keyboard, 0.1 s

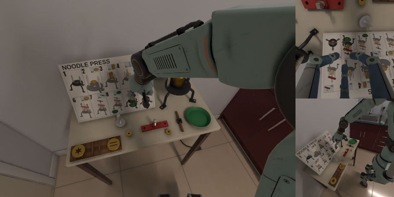R -45 463 407, -18 91 37, -93 -28 22, 31, tips 0 -24 147, 20 11 146, -20 11 146. Base. Camera 653, 0 78 62, 100 0 0

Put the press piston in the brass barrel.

> a18 f11 s11 k5 l2
